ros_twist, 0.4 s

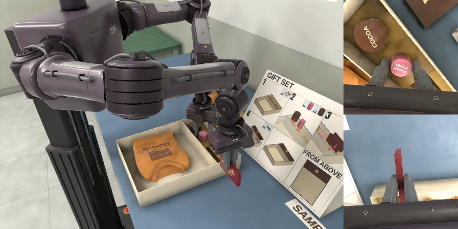R 495 -95 136, 0 0 -100, -80 -59 0, 10. L 375 145 53, 0 0 -100, 99 -14 0, 43. Base. Camera 537 -709 706, -26 80 -54, 96 25 -9

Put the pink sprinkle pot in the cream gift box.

right_twist: {linear: {x: 0.000, y: 0.000, z: 0.000}, angular: {x: 0.00, y: 0.00, z: 0.00}}
right_gripper: {position: 0.008}
left_twist: {linear: {x: -0.001, y: 0.016, z: 0.122}, angular: {x: 0.01, y: -0.03, z: -0.15}}
left_gripper: {position: 0.043}
cmd_vel: {linear: {x: 0.000, y: 0.000}, angular: {z: 0.000}}
